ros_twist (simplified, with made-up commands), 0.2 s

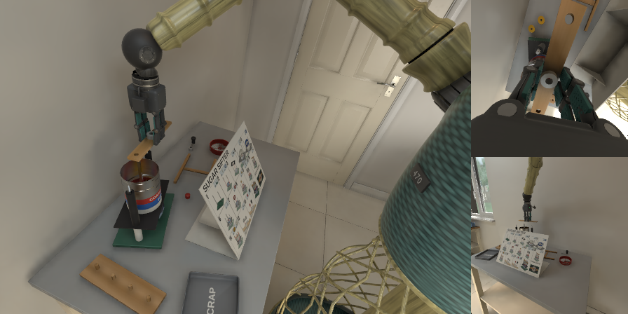R 822 -94 326, -1 0 -100, -100 -7 1, 31. Base. Camera 488 408 720, 12 -78 -61, -96 -26 14

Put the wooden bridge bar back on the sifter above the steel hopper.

twist: {linear: {x: 0.037, y: 0.175, z: -0.031}, angular: {x: 0.00, y: 0.00, z: 0.62}}
gripper: {position: 0.022}
cmd_vel: {linear: {x: 0.000, y: 0.000}, angular: {z: 0.00}}
